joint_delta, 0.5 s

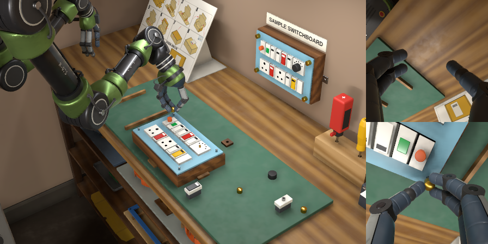R joints -30 17 84 -41 -99 -97, 538 -34 96, 0 0 -100, -50 87 0, 4, tips 0 -11 145, 12 11 146, -12 10 146. L joints 20 -2 119 -15 -80 -159, 461 386 166, 0 0 -100, 73 69 0, 56, tips 0 37 146, 12 -36 146, -12 -36 147. Torso joints 739. Base. Camera -131 -1194 1006, 42 69 -59, 83 -55 -6

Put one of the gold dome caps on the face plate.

R517504494535507492496t500511495i500490496m500492496 L500500500500500500501t500500500i500500500m500500500 B500500500
